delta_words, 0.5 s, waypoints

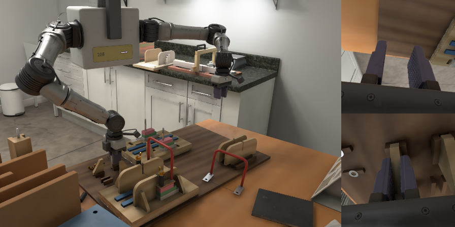R -212 643 1120, 1 100 0, 66 0 -75, 11. L 254 449 1432, 0 100 0, -75 0 -66, 33. Base. Camera 698, 1 36 93, 100 -3 0

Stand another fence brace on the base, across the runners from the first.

R right 8 up 58 away 33 tipnear 2 ccw 18 tipright 1 close 11 L right 0 B500500500
